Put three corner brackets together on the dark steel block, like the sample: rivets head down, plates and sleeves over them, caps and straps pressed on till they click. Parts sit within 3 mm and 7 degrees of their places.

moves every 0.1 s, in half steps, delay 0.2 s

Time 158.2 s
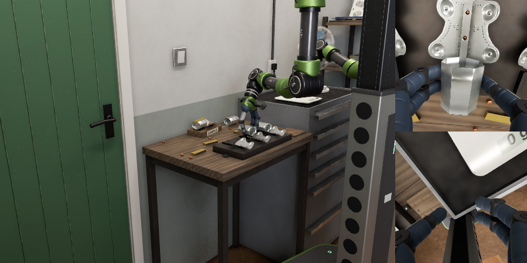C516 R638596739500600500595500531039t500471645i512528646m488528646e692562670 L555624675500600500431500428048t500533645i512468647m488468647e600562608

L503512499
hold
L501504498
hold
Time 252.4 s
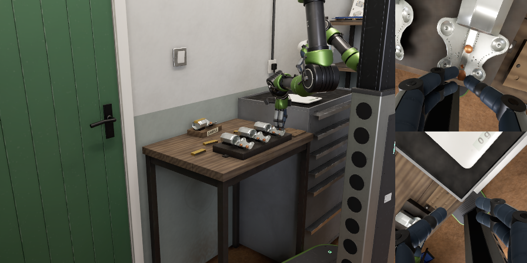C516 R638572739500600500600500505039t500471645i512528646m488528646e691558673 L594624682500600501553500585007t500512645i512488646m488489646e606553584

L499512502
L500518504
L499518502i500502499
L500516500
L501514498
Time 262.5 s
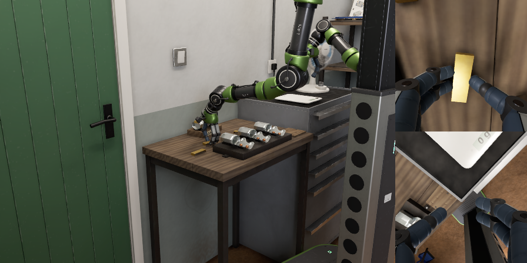C516 R638572739500600500600500505039t500471645i512528646m488528646e691558673 L511639679500600500440500580019t500519645i512483647m488483647e590557619

L504496498
L504488498
L501480498500502500500
L501464498500508500500
L501448498500518500500
L503436499500534500500
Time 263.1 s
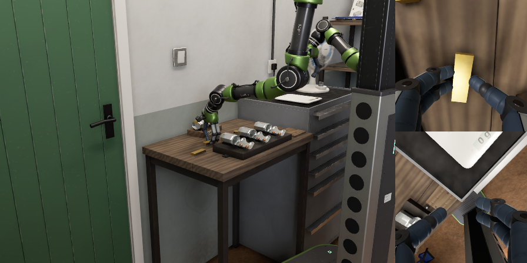C516 R638572739500600500600500505039t500471645i512528646m488528646e691558673 L511637679500600500441500581019t500519645i512483647m488482647e591557618

L503428499500548500500
L507420493500562500500
L512416484500570500500
L528426466500576500500
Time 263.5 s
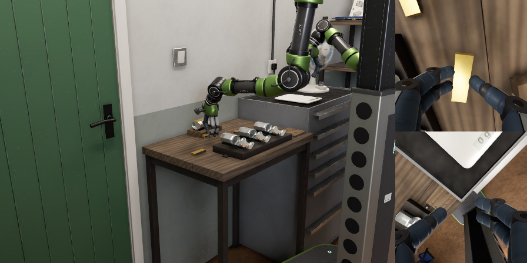C516 R638572739500600500600500505039t500471645i512528646m488528646e691558673 L511626679500600500459500591019t500519645i512483647m488482647e591557617

L542442451498578499500
L553462437499578497500
L560478429499578497500
L561492427499576497500
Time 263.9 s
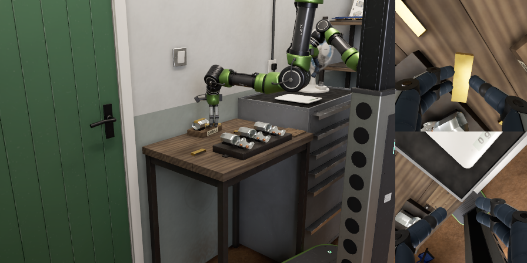C516 R638572739500600500600500505039t500471645i512528646m488528646e691558673 L516614673499600499502501600019t500519645i512483647m488482647e593557615

L559498431499572497500
L553502437498564499500
L546506444498556499500
L535518458498544499500
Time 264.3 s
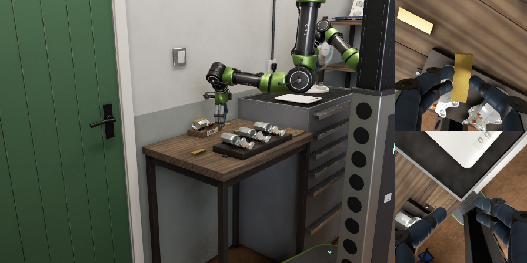C516 R638572739500600500600500505039t500471645i512528646m488528646e691558673 L526612661499600500545501589019t500519645i512483647m488482647e599558612

L522528472499530497500
L514526485499518497500
hold
hold
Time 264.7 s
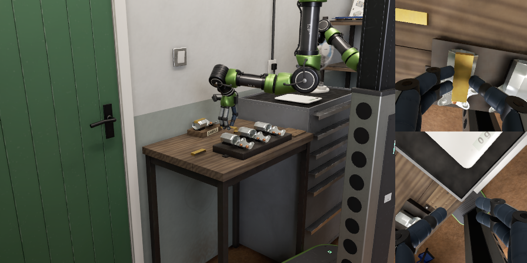C516 R638572739500600500600500505039t500471645i512528646m488528646e691558673 L532615655500600500566500575019t500519645i512483647m488482647e601558611

L501500498
hold
hold
L501506498
L501514498502500501500
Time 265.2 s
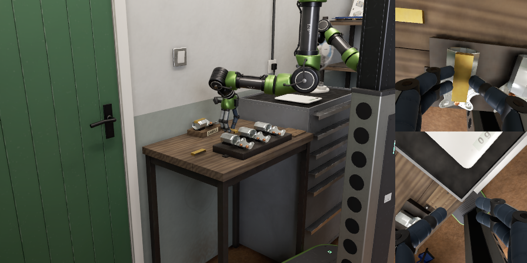C516 R638572739500600500600500505039t500471645i512528646m488528646e691558673 L532617654500600499568500574019t500519645i512483647m488482647e601558612

L501518498
L501516498
L501514498
L501510498
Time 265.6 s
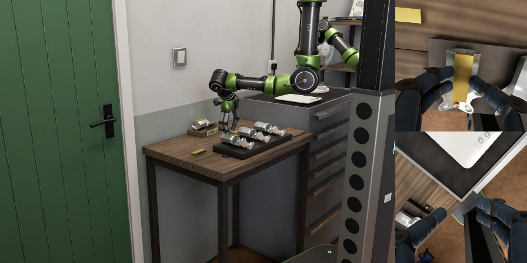C516 R638572739500600500600500505039t500471645i512528646m488528646e691558673 L532619654500600500568500574019t500519645i512483647m488482647e601558612

hold
hold
hold
Lt500497499m500503499
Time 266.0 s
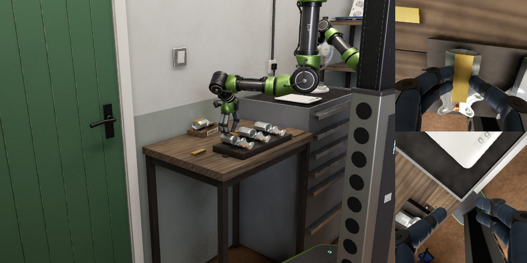C516 R638572739500600500600500505039t500471645i512528646m488528646e691558673 L532621654500600500568500574019t500519645i512483647m488482647e601558612

Lt500499500i500501500m500501500
Lt500501500i500499500m500499500
Lt500502500i500498500m500498500
Lt500503500i500496500m500496500
Lt500504500i500495500m500495500
Li500495500
hold
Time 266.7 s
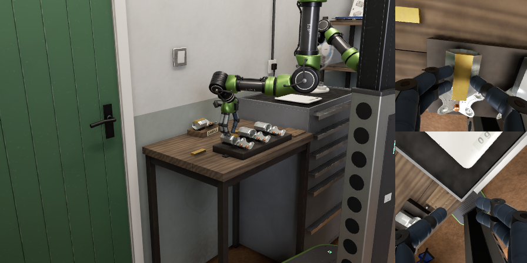C516 R638572739500600500600500505039t500471645i512528646m488528646e691558673 L532621654500600500568500574026t500522646i512479647m488479647e601558612

Lt500501500
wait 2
L501498498
L501494498
L501490498
L501486498
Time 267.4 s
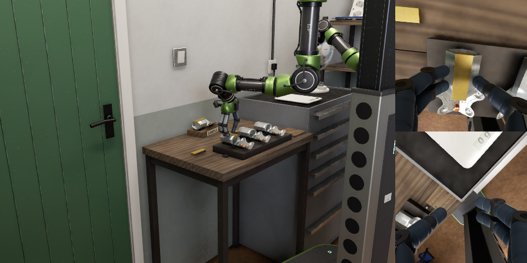C516 R638572739500600500600500505039t500471645i512528646m488528646e691558673 L532621654500600500568500574031t500525646i512476647m488476647e601558612

L501484498
L501484498
hold
L503494499
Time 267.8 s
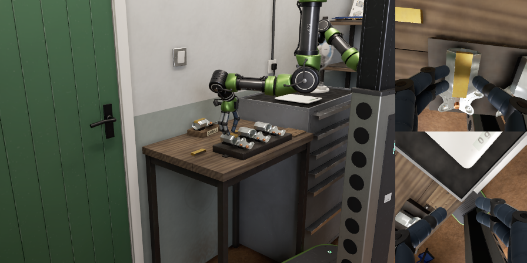C516 R638572739500600500600500505039t500471645i512528646m488528646e691558673 L532618654500600500568500574031t500525646i512476647m488476647e601558612

hold
hold
hold
L491498488
L483498478
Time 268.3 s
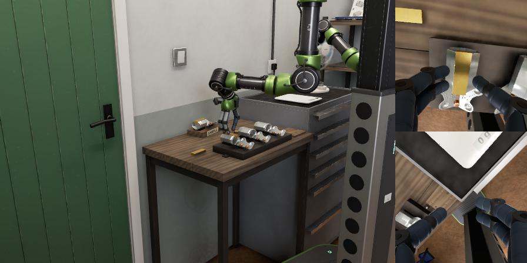C516 R638572739500600500600500505039t500471645i512528646m488528646e691558673 L532618654500600500568500574031t500525646i512476647m488476647e601558611

L479500473
L481504477
L487510483
L494514491
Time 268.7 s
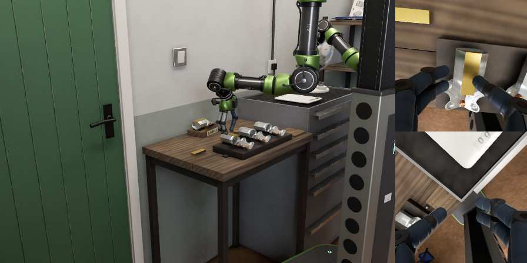C516 R638572739500600500600500505039t500471645i512528646m488528646e691558673 L529618651500600500568500574031t500525646i512476647m488476647e600558612

L499520497
L501522498
L501526498
L501530498t500502501
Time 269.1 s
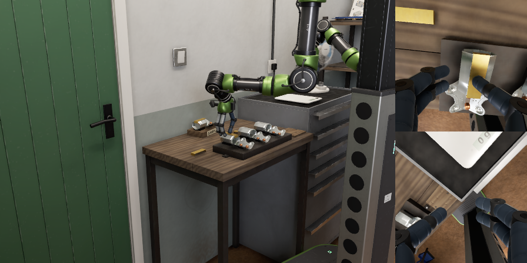C516 R638571739500600500600500505039t500471645i512528646m488528646e691558673 L528619650500600501568499573030t500523645i512476647m488476647e599558612

L500528496t500503502
hold
Lt500505503
hold
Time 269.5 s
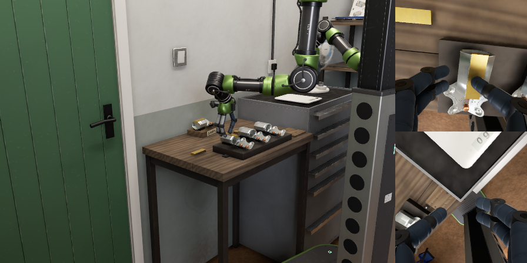C516 R639572739500600500600500505039t500471645i512528646m488528646e691558673 L528620650500600502568498573029t500522643i512476647m488476647e598558613

Lt500506504
hold
L500516496t500506504
L502500497t500506504
L501488498t500506504
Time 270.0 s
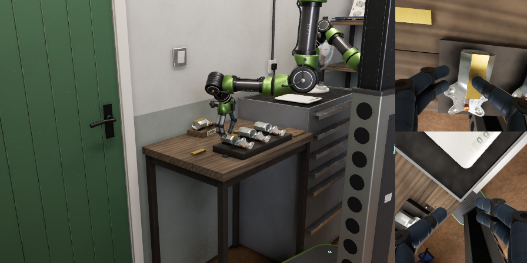C516 R639572739500600500600500505039t500471645i512528646m488528646e691558673 L528620650501600502568498573030t500523644i512476647m488476647e598558613

L503482499
L498476499496494502500
L490470496499482502500t500498498
L473472495499466502500t500496497
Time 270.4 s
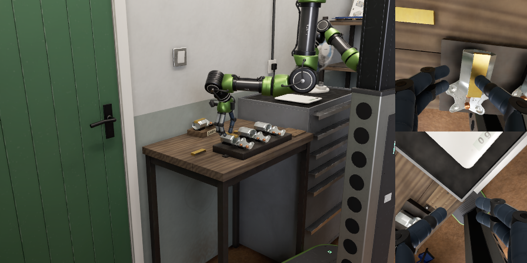C516 R638572739500600500600500505039t500471645i512528646m488528646e690558673 L528618650500600500568499574036t500529648i512476647m488476647e599558612

L455480493500448500500
L439490493500434500500t500498499
L428496491500424500500
L423500492500420500500
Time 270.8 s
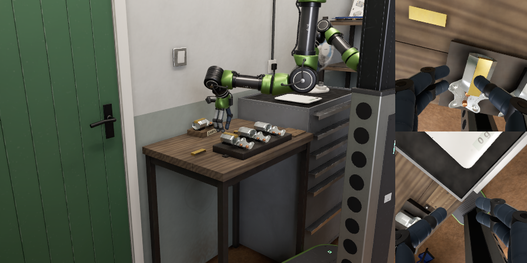C516 R638571739500600500600500505039t500471645i512528646m488528646e691558673 L523614649500600500550500587032t500526646i512476647m488476647e597558613

L421502491502416501500
L424508490501416503500
L426516490501416503500
L435530491499416502500
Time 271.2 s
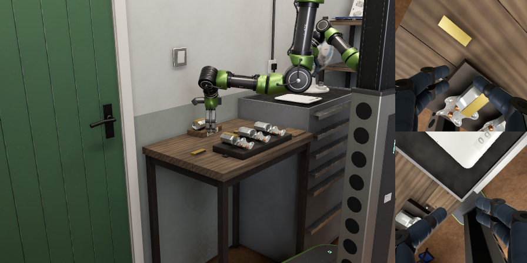C516 R638572739500600500600500505039t500471645i512528646m488528646e691558673 L509614648501600500504500600032t500525646i512476647m488476647e592557614

L452548494499418502500
L470558495499424502500
L488560497501432503500
L498558499501442503500
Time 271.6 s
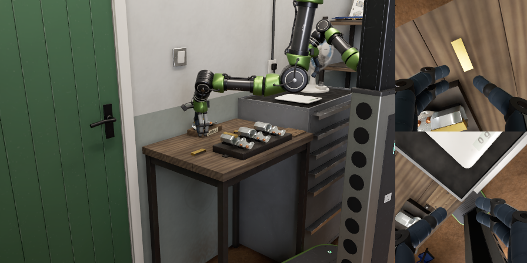C516 R638571739500600500600500505039t500471645i512528646m488528646e691558673 L498620647501600500456501590032t500525646i512476647m488476647e590557614

L503556499501456503500
L503546499499472502500
L503528499499486502500
L503512499
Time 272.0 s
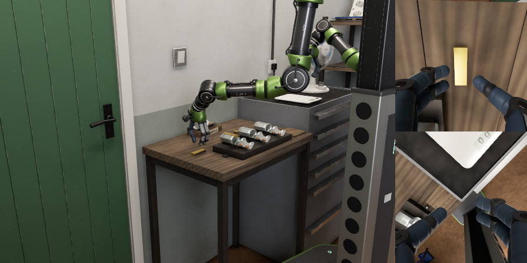C516 R638571739500600500600500505039t500471645i512528646m488528646e691558673 L497630646500600500429500571032t500525646i512476647m488476647e592557614

hold
hold
hold
L501498498
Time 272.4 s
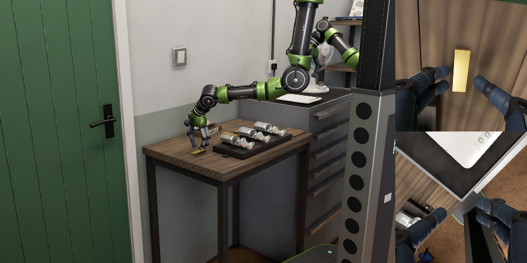C516 R638572739500600500600500505039t500471645i512528646m488528646e691558673 L497633646500600500426500568032t500525646i512476647m488476647e592557614

hold
L501504498
L502516497500498500500
L502526497
L504528498
L503522499
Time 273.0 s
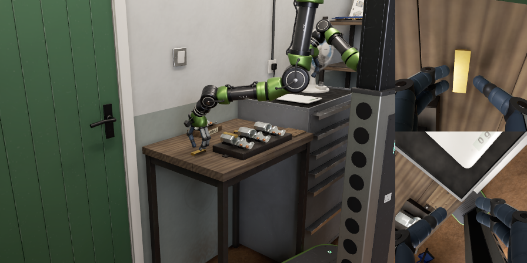C516 R638572739500600500600500505039t500471645i512528646m488528646e691558673 L497634646500600500426500567032t500525646i512476647m488476647e591557614

L503516499
L500510500
hold
hold
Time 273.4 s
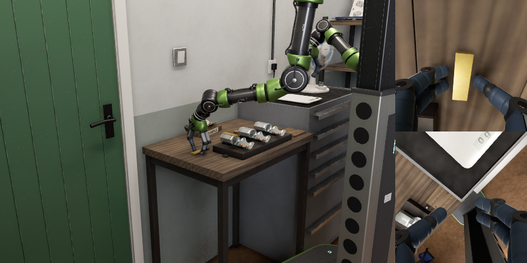C516 R638572739500600500600500505039t500471645i512528646m488528646e691558673 L497638646500600500426500567032t500525646i512476647m488476647e591557614

hold
Li500501499m500500499
hold
Lt500495500i500505500m500505500
hold
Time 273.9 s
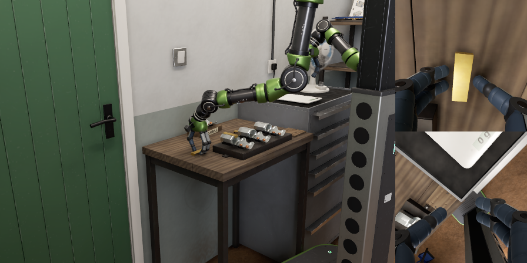C516 R638572739500600500600500505039t500471645i512528646m488528646e691558673 L497639646500600500426500567031t500524645i512476646m488476646e590557614

L504500498t500495500i500504500
Lt500495500i500505500m500505500
Lt500495500i500505500m500505500
Lt500495500i500505500m500505500
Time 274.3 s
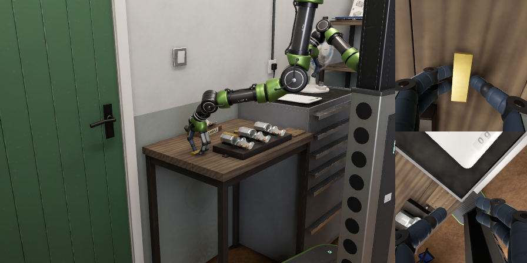C516 R638572739500600500600500505039t500471645i512528646m488528646e691558673 L497639646500600500426500567022t500520646i512481647m488481647e591557614

Lt500498499i500501499m500501499
Lt500495498i500503499m500503499
Li500503498m500503498
Lt500494498i500504499m500504499
hold
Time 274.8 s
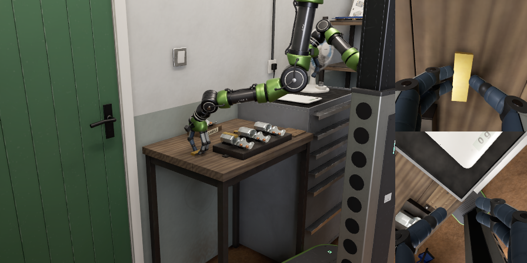C516 R638572739500600500600500505039t500471645i512528646m488528646e691558673 L497639646500600500426500567020t500519646i512482647m488482647e591557614

L501498498
L501496498
L501490498
L501482498
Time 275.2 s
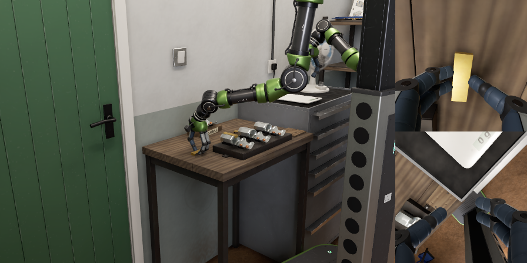C516 R638572739500600500600500505039t500471645i512528646m488528646e691558673 L497639646500600500426500567019t500518645i512482647m488482647e591557614

L501470498500504500500
L503454499500510500500
L503432499500524500500
L504414500500540500500
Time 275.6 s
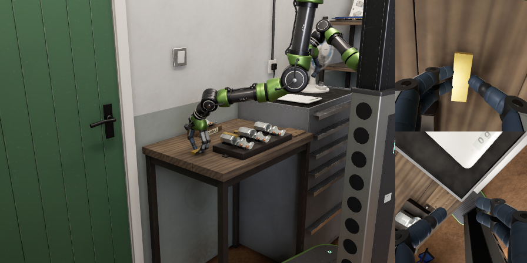C516 R638572739500600500600500505039t500471645i512528646m488528646e691558673 L497635646500600500427500568019t500518645i512482647m488482647e592557614

L521406508500554500500
L549410523500566500500
L581428541501572498500
L601448553501576498500
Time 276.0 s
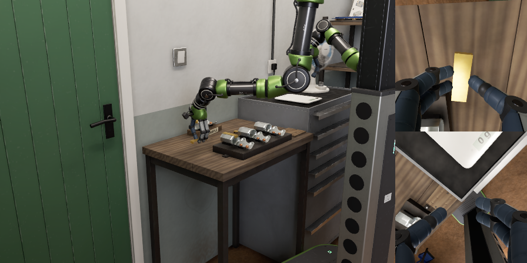C516 R638572739500600500600500505039t500471645i512528646m488528646e691558673 L499621647500600500445500584019t500518645i512482647m488482647e594558614

L614470559501578498500
L619484562501578498500
L621492563501578498500
L621498563501578498500
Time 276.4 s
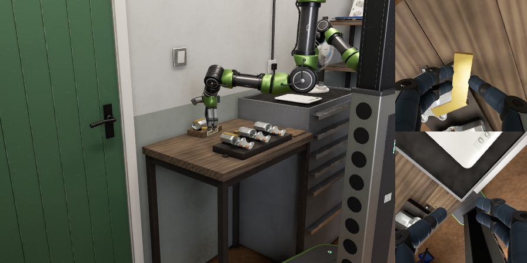C516 R638572739500600500600500505039t500471645i512528646m488528646e691558673 L516613656499600500487500599019t500518645i512482647m488482647e601558611

L617500561501576498500
L616502560501574498500
L607504555501568498500
L596504550501562498500
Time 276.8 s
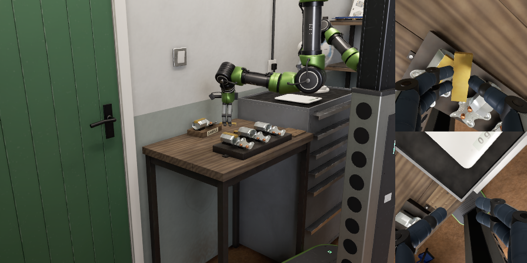C516 R638572739500600500600500505039t500471645i512528646m488528646e691558673 L536612667499600500532500595019t500518645i512482647m488482647e606557608

L576512540501550498500
L556524528501536498500
L533528516501522498500
hold
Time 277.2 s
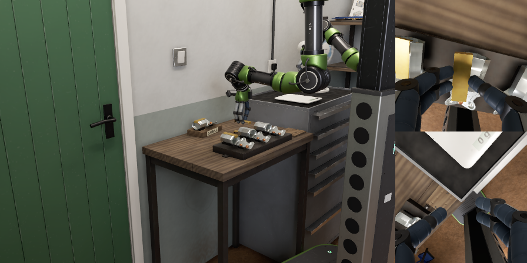C516 R638572739500600500600500505039t500471645i512528646m488528646e691558673 L551613675499600500563500578019t500518645i512482647m488482647e606557606

L506508501
hold
hold
L501500498
